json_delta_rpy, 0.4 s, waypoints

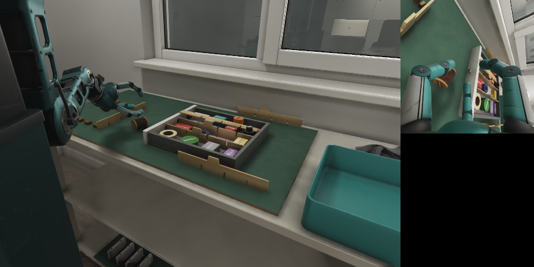R 491 -22 106, 66 -62 -42, -43 -78 46, 56, tips 0 -36 153, 31 18 153, -32 18 153. Base. Camera -342 -352 407, 89 10 -43, 12 -99 1

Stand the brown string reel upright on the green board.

{"arm": {"position": {"x": -1.7, "y": 0.5, "z": -58.7}, "rotation": {"roll": 0.0, "pitch": 0.0, "yaw": 0.9}, "thumb": {"thumb_x": 0.0, "thumb_y": -0.1, "thumb_z": 0.2}, "index": {"index_x": 0.0, "index_y": 0.4, "index_z": 0.1}, "middle": {"middle_x": -0.2, "middle_y": -0.5, "middle_z": 0.0}}}
